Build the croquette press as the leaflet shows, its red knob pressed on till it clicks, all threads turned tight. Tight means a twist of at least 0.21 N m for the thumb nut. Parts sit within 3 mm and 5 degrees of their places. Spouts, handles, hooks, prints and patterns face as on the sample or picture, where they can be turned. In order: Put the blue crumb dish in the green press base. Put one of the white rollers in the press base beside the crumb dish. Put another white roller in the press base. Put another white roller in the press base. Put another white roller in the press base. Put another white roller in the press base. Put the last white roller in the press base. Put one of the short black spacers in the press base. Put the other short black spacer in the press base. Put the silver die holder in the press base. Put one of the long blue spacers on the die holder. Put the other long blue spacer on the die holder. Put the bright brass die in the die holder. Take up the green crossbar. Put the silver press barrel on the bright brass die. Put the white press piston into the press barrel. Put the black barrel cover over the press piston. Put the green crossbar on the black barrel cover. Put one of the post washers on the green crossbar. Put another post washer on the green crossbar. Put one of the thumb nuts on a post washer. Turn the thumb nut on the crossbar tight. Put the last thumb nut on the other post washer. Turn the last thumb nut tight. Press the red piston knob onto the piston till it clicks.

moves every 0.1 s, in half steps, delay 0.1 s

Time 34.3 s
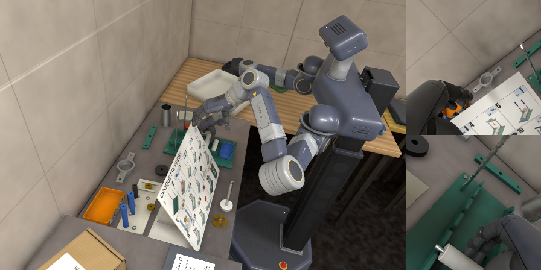C540 R529725505517598496404518520018t515529624i524563625m506562625r490542556l478542551e577662574 L524656446500600500597500476096t515512623i521394624m504394625r487393622l472396602e567638370

hold
R502508502
R502514502500502502500
R502516502
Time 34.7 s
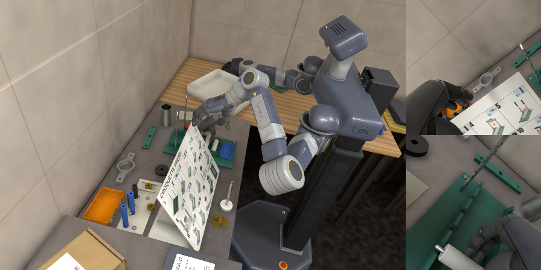C540 R529727505517598496404518520018t515529624i524563625m506562625r490542556l478542551e577664574 L524656446500600500597500476096t515512623i521394624m504394625r487393622l472396602e567638370

R502512500
R502510500
R502510502
R502510502t500513497r500501499
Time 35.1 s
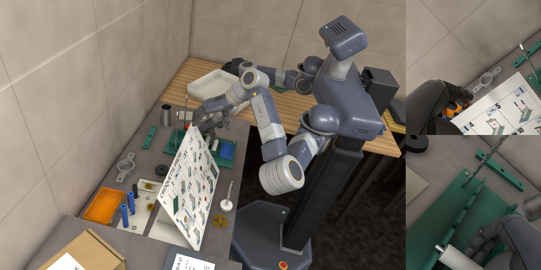C540 R529730505516599496404517521018t515529624i524563625m506562625r490542556l478542551e578665574 L524656446500600500597500476096t515512623i521394624m504394625r487393622l472396602e567638370

R502510502
hold
hold
hold
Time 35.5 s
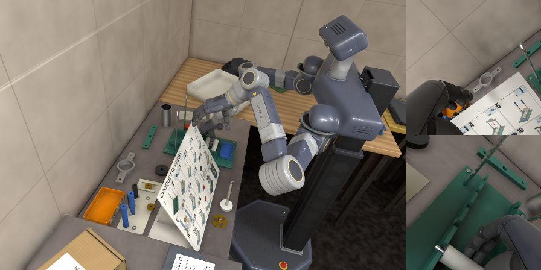C540 R529731505516599496404517521018t515529624i524562625m506562625r490543556l478542551e578666574 L524656446500600500597500476096t515512623i521394624m504394625r487393622l472396602e567638370

Rt500507498i499497499m500496499
Rt500500499i500499500m500499500
Rt500498500i500502500m500501500
R502494500t500498500i500503500m500503500e496488498
R502472500t500497500i500503500m500504500
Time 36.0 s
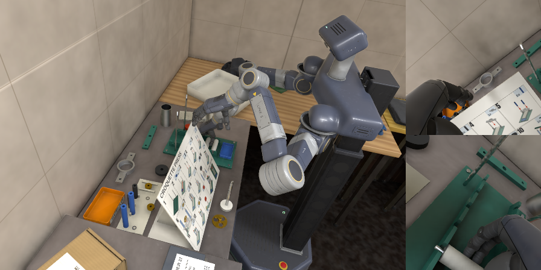C540 R529731505516599496404517521022t515527624i524564625m506563625r490543556l478542551e578665574 L524656446500600500597500476096t515512623i521394624m504394625r487393622l472396602e567638370

R502452506t500498500i500503500r500500501
R498448530500498500500t500499500m500502500r500499502l500499504
R491452557500494500500m500502500r500498506l500499503
R486458579500492500500i500501500r500499504l501498505e541472554
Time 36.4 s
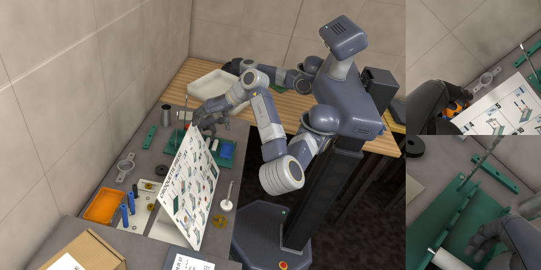C540 R528722509516599496403517520027t515525624i524567625m506567625r490542557l478541553e581660579 L524656446500600500597500476096t515512623i521394624m504394625r487393622l472396602e567638370

R485462593500492500500r500497504l501499504e549474555
R483466601500492500500r500498504l501499504e555482553
R486472603500492500500l500500502e557484549
R490480603500492500500l500500502e556488543
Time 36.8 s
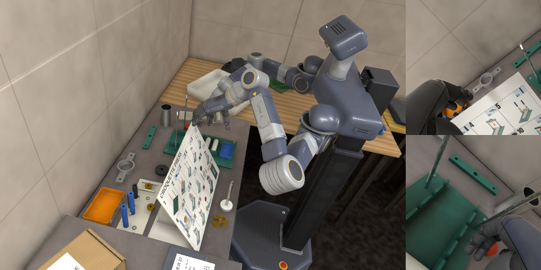C540 R524714530517599497402517514028t515525624i524568625m506568625r490539564l479539558e593655591 L524656447500600500597500476096t515512623i521394624m504394625r487393622l472396602e567638370

R492488605500492500500r500501501
R492500605500492500500r500501501
R490512603500492500500r500501501e543512522
R483526599500492500500e533516514
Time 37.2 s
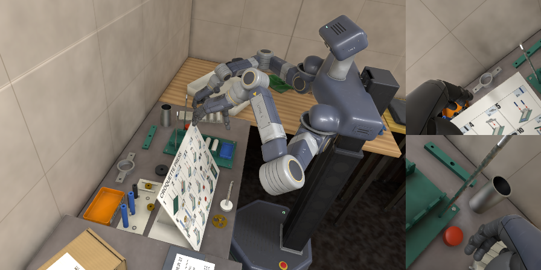C540 R522713553517598498402518508028t515525624i524568625m506568625r490540565l479539560e605656599 L524656447500600500597500476096t515512623i521394624m504394625r487393622l472396602e567638370

R481540589502494500500r500500501e520522507
R484548567502494502500e508530500
R488546543e506528498
R497528520500498500500
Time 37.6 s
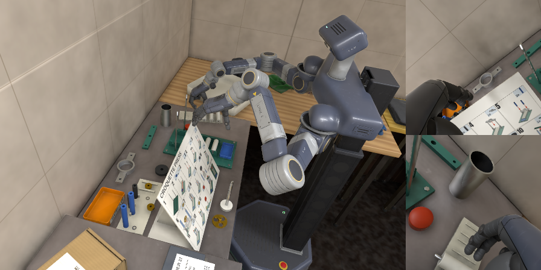C540 R517722571517598499402517503028t515525624i524568625m506568625r490540566l479539560e608661599 L524656447500600500597500476096t515512623i521394624m504394625r487393622l472396602e567638370

R500508504
hold
R502498498
R502502498
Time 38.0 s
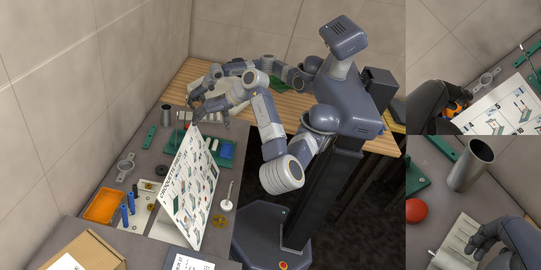C540 R517724572518598499402518503028t515525624i524568625m506568625r490540566l479539560e608662599 L524656447500600500597500476096t515512623i521394624m504394625r487393622l472396602e567638370

R502516500
R502530500
R502534500
R502530500
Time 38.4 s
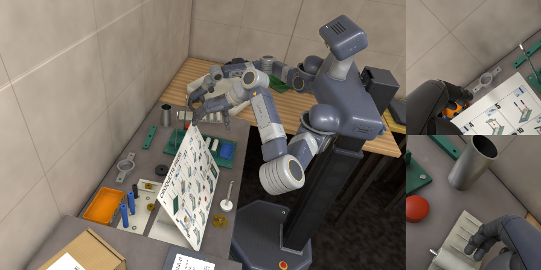C540 R517729572518598499402518503028t515525624i524568625m506568625r490540566l479539560e608665598 L524656447500600500597500476096t515512623i521394624m504394625r487393622l472396602e567638370

R502526500
R502522500
R502512498
hold
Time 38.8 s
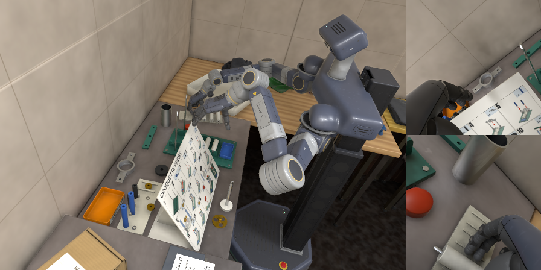C540 R517735572518598499402518503028t515525624i524568625m506568625r490540566l479539560e608668598 L524656447500600500597500476096t515512623i521394624m504394625r487393622l472396602e567638370

R502498500
hold
Rt500504500i500497500m500496500
Ri500496500m500495500
Rt500504500i500496500m500495500
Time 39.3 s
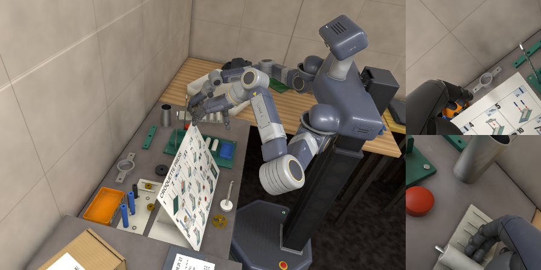C540 R517735572518598499402518503023t515527624i524565625m506565625r490540566l479539560e608668598 L524656447500600500597500476096t515512623i521394624m504394625r487393622l472396602e567638370

Rt500504500i500496500m500495500
Rt500499500i500496500m501500500
Rt500502500i500499500m500499500
Rt501509498i499498499m500497498r500500498l500500498
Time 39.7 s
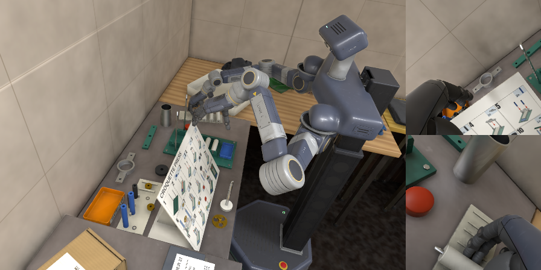C540 R517735572518598499402518503021t515527625i524563626m506563626r490540566l479539560e608668598 L524656447500600500597500476096t515512623i521394624m504394625r487393622l472396602e567638370

Rt502515496i499496498m500494497r500500497l501500497
Rt502515496i499494498m500493497r500500497
R502488500t501514496i499493498m500492497r500500497l501501497e496488502
R502478500r500500497
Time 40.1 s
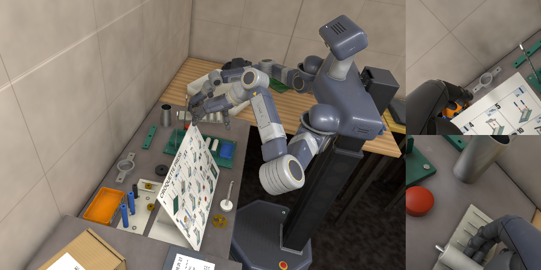C540 R517734572518598499402518503018t515529624i524563625m507563625r490540563l479540557e608667598 L524656447500600500597500476096t515512623i521394624m504394625r487393622l472396602e567638370

R502474500r500500497l500500498
R502474498r500500497l500500498
hold
R502494500m499493498r500501497l500501498
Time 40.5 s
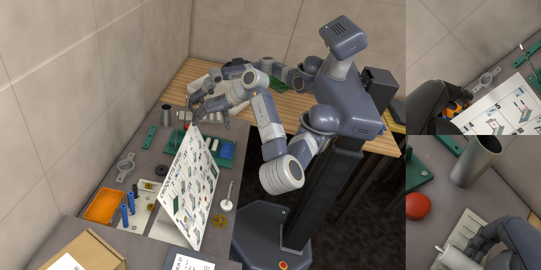C540 R517729572518598499402518503018t515529624i524563625m507563625r491540559l479540554e608665599 L524656447500600500597500476096t515512623i521394624m504394625r487393622l472396602e567638370

hold
hold
R503474482r499501499l500501498
R508452460500504502500
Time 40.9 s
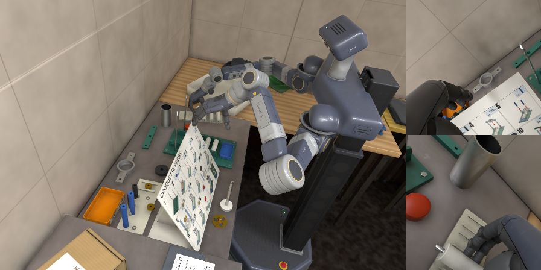C540 R517727571518598499402518503018t515529624i524563625m506563626r490541557l478541552e608664599 L524656447500600500597500476096t515512623i521394624m504394625r487393622l472396602e567638370

R510448433500506502500e482470497
R513456413500508500500r500502499e471470492
R515464403500508498500e461476484
R513472399500510498500e453484477
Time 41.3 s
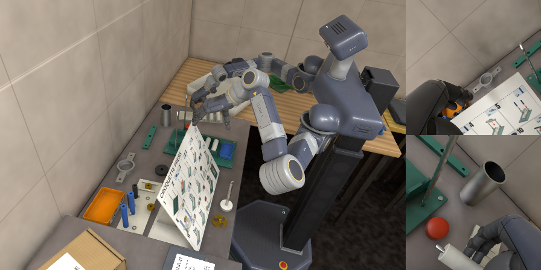C540 R520718553517599498402517508018t515529624i524563625m506563626r490543556l478542551e602658597 L524656447500600500597500476096t515512623i521394624m504394625r487393622l472396602e567638370

R510480397500510500500e446490469
R508490397500508500500e442498461
R504502398500508500500e437500453
R500512398498508500500e435506443
